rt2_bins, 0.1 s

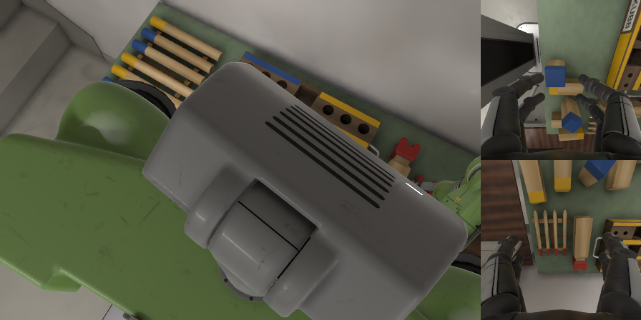R 368 -273 221, 0 0 -100, 0 100 0, 126, tips 18 -74 147, 18 74 147, -18 74 147, -18 -74 147. L 178 -17 180, 2 2 -100, 100 -1 2, 53, tips 19 34 147, 18 -34 147, -18 -35 147, -18 34 147. Base. Camera -6 -10 1199, 26 17 -95, 49 -87 -2

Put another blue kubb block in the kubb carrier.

0 128 128 128 128 128 128 0 128 128 128 128 128 128 128 128 128 128 128 128 127 127 121 128 128 128 149 128 128 128 128 128 128 128 128 128 128 128 128 128 128 128
